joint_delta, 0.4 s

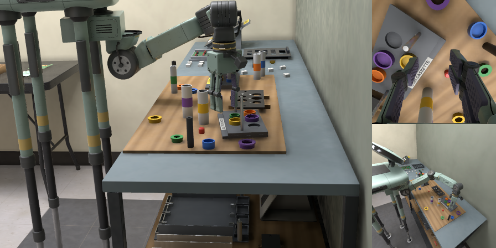R joints 13 115 88 81 66 96 -36, 534 -464 110, 0 1 -100, -86 -51 0, 49. Torso joints 573. Base. Camera 385 -1836 502, 2 95 -31, 100 -4 -5

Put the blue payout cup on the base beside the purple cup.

R643504545393500503368500 B500500500
